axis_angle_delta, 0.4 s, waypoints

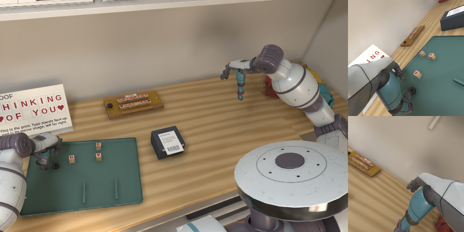R 719 -282 246, 0 0 -100, 100 0 0, 119, tips 21 -14 152, 30 130 154, 6 130 155. L 704 510 60, 0 0 -100, -82 58 0, 22, tips 24 -29 133, 25 -88 135, 9 -55 92. Base. Camera -13 418 1018, 60 -35 -72, -39 -91 12

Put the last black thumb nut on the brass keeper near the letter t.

right position: 0.1 0.0 0.0; rotation: -0.36 0.88 -0.30 0.1; index: 0.0 0.0 0.0; middle: 0.0 0.0 0.0
left position: 0.3 -0.4 -5.8; rotation: 0.21 0.57 -0.79 0.6; gripper: 2.2; thumb: 0.0 0.0 0.0; index: 0.0 0.0 0.0; middle: 0.0 0.0 0.0
base: 0.0 0.0 0.0
